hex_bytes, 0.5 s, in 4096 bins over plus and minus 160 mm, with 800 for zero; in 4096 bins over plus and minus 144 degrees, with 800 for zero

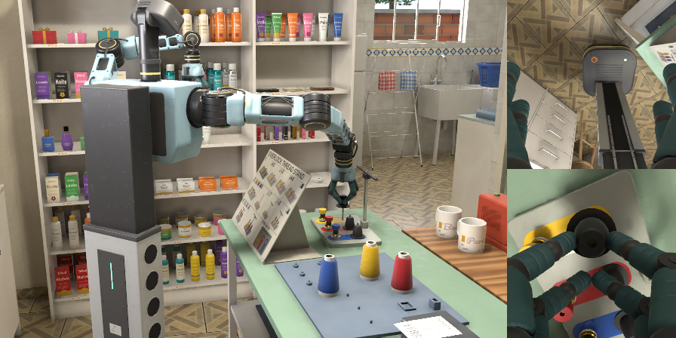R 315 567 1856, 5 98 20, 97 0 -24, 21, tips 19 -18 131, 19 19 131, -19 8 127, -19 -8 127. L -232 234 2101, 0 100 0, 87 0 -50, 112, tips 19 66 131, 19 -66 131, -19 -66 131, -19 66 131. Base. Camera 672, 0 24 97, 100 1 0

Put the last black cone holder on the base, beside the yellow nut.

7DC7FD88E800800800F0D800800800800800800800800800800800800800800800800800800000800800800800800800800800800800800800800800800
